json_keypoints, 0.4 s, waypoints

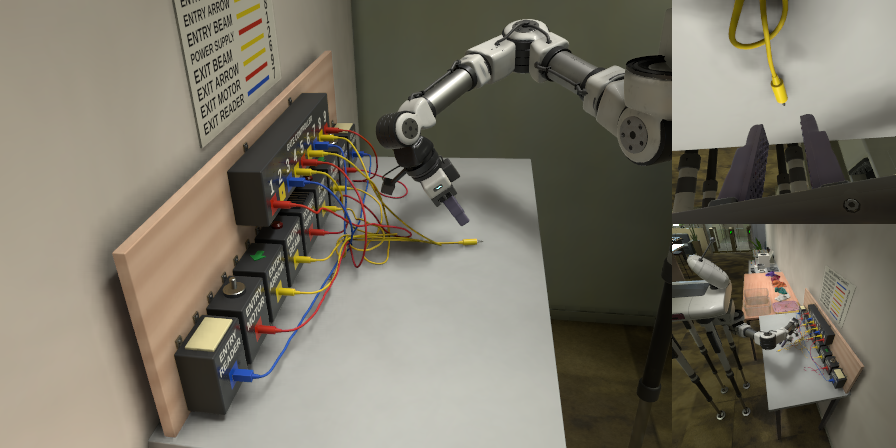R 564 -53 73, -51 -16 -85, 30 -95 0, 28. Base. Camera 516 1052 643, 24 -85 -47, -97 -23 -8
{"arm": {"points": [624.8, -33.5, 174.3, 556.9, -30.0, 72.6, 571.4, -76.0, 72.7]}, "base": [0.0, 0.0, 0.000]}

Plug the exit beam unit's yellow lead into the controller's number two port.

{"arm": {"points": [603.7, -34.3, 120.0, 537.7, -36.2, 16.9, 556.5, -80.6, 17.0]}, "base": [0.2, 0.0, 0.000]}
